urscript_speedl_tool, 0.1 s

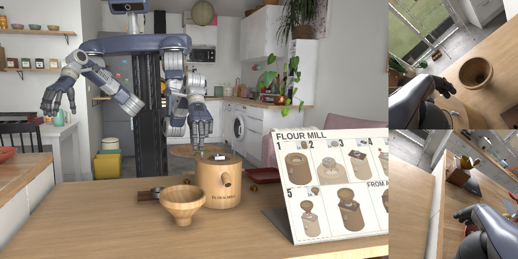R -483 106 987, -1 100 -4, -18 -5 -98, 96, tips 15 -12 123, 21 106 124, 4 106 125, -13 107 122, -28 104 102. L 4 199 881, -1 100 0, -19 0 98, 72, tips 15 -3 125, 24 -90 126, 6 -91 126, -10 -41 66, -21 -39 60. Base. Camera 401, 0 17 99, 100 0 0

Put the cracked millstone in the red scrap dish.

speedl(in_tool([0.000, 0.000, 0.000, 0.00, 0.00, 0.00]), a=5) # right
rq_move(0) # right
set_thumb([0.000, 0.000, 0.000]) # right
set_index([0.000, 0.000, 0.000]) # right
set_middle([0.000, 0.000, 0.000]) # right
set_ring([0.000, 0.000, 0.000]) # right
set_little([0.000, 0.000, 0.000]) # right
speedl(in_tool([-0.185, -0.032, -0.053, -0.01, -0.02, -0.01]), a=5) # left
rq_move(63) # left
set_thumb([0.000, 0.000, 0.000]) # left
set_index([0.000, 0.000, 0.000]) # left
set_middle([0.000, 0.000, 0.000]) # left
set_ring([0.000, 0.000, 0.000]) # left
set_little([0.000, 0.000, 0.000]) # left
set_base([0.000, 0.000, 0.00])
